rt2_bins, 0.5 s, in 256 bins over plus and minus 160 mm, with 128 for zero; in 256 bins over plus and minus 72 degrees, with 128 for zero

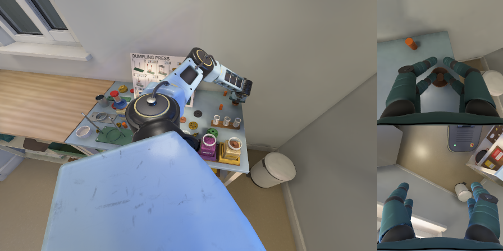R 343 -334 413, 0 0 -100, 0 100 0, 112, tips 19 -66 131, 19 66 131, -19 66 131, -19 -66 131. L 602 546 69, 42 46 -79, 74 -67 0, 10, tips 19 13 131, 19 -13 131, -19 -14 131, -19 15 132. Base. Head 69 54. Camera 80 69 632, 21 55 -81, 93 -36 0

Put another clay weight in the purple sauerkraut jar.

0 128 128 128 128 128 128 0 128 128 128 128 128 128 128 128 128 128 128 128 125 41 150 128 128 115 232 128 128 128 128 128 128 128 129 127 128 127 128 128 128 128 128 128
